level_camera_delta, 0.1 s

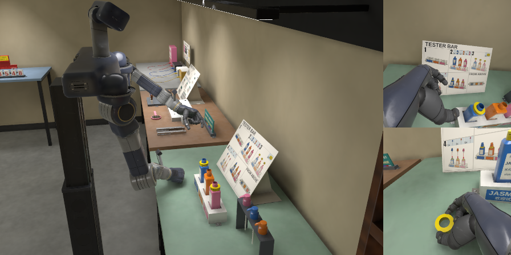R -93 935 1605, -13 69 71, 98 0 18, 23, tips 17 19 124, 16 73 125, 6 43 71, -10 40 64, -21 40 58. L 14 669 1651, 26 67 -70, -94 0 -35, 37, tips 15 -11 124, 15 -83 125, 6 -43 74, -10 -41 66, -22 -39 59. Base. Camera 1797, 0 38 93, 100 1 0

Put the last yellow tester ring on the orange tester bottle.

R500500499500500500484t501530492i503471491m500500497r500500497l501500498 L500500500t500500500i500499500m500500499r500500500l500500500 B500500500
